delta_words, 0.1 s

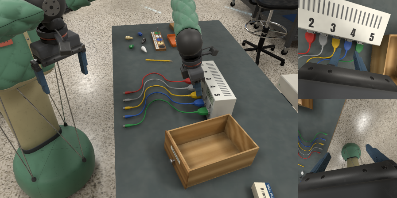R -230 393 537, 0 100 0, -69 0 -73, 110. L 183 575 719, 26 97 4, 12 0 -99, 39. Camera 693, 0 66 75, 100 0 0

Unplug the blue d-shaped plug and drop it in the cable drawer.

R right 0 tipaway 0 L right 1 down 9
